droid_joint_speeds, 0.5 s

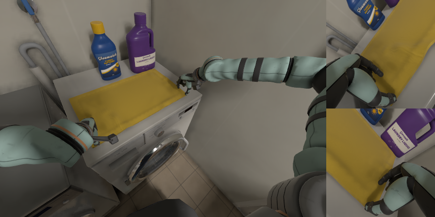R joints 97 85 -98 102 90 -35 37, 590 -311 889, 6 2 -100, 94 34 6, 27, tips 13 12 105, 13 67 105, 5 37 62. L joints 90 53 -78 135 85 -119 148, 446 91 890, 7 1 -100, -99 -10 -7, 27, tips 13 -12 104, 13 -66 105, 5 -37 62. Torso joints 177. Base. Head -20 38. Camera 185 -30 1289, 59 -27 -76, -34 -94 7

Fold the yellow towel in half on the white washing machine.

[-0.12, -0.10, -0.01, -0.09, -0.13, 0.11, 0.03, 0.88, 0.000, 0.010, 0.000, 0.000, -0.010, 0.000, 0.000, 0.000, 0.000, -0.15, -0.04, -0.05, -0.07, -0.23, 0.09, -0.10, 0.90, 0.000, -0.011, 0.000, 0.000, 0.010, 0.000, 0.000, 0.000, 0.000, 0.000, 0.000, 0.000, 0.000, 0.00, 0.00]
